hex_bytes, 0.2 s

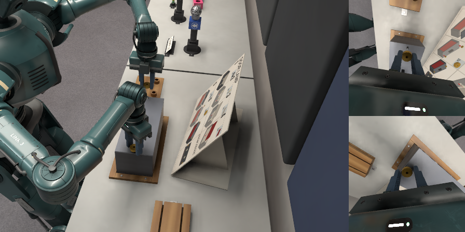R -82 793 716, 0 100 0, -69 0 72, 35. L -58 747 975, 0 100 0, 99 0 -15, 24. Base. Camera 927, 4 67 74, 100 -5 0

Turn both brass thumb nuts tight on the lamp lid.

800800800800800800AE47FD80F843800800800FFD800800800
